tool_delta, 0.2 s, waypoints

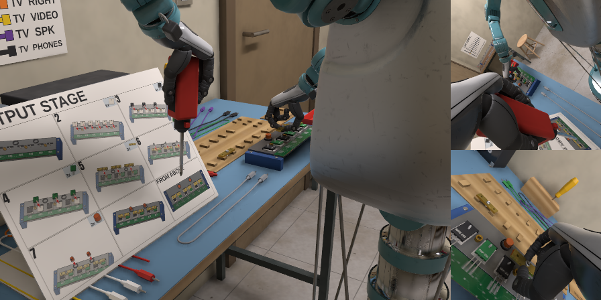R 150 404 1136, -2 100 6, -85 -5 53, 2, tips 18 34 106, 19 58 108, 7 44 63. L -66 205 763, -12 99 12, -69 0 -72, 35, tips 2 -13 123, 22 -61 125, 3 -66 126. Base. Camera 453, 0 37 93, 100 1 0

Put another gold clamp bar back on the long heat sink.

R499496504501500500498t500504498i501495497m500500500 L500500499500500500485t505475496i499512495m500509497
